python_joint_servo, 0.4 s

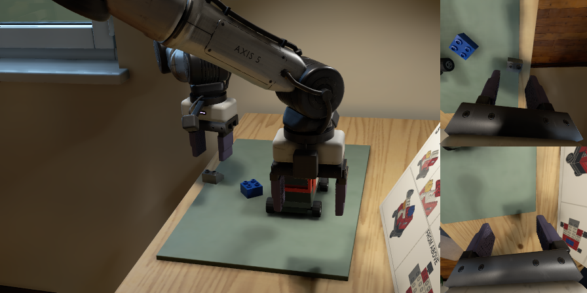R joints 74 29 -113 74 83 -57 -53, 560 -202 112, 0 0 -100, 97 23 0, 77. L joints 2 5 -48 106 4 -104 -42, 287 0 72, 0 0 -100, -100 1 0, 48. Torso joints 496. Base. Camera 841 -959 537, -45 81 -38, 88 47 -6
right.servo_j([1.291, 0.506, -1.978, 1.300, 1.453, -0.987, -0.917])
right.gripper.move(0.077)
left.servo_j([0.027, 0.079, -0.831, 1.848, 0.073, -1.811, -0.735])
left.gripper.move(0.048)
torso.move(0.496)
base.move(0.000, 0.000, 0.000)

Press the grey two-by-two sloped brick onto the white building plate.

left.servo_j([0.025, 0.082, -0.831, 1.826, 0.073, -1.784, -0.737])
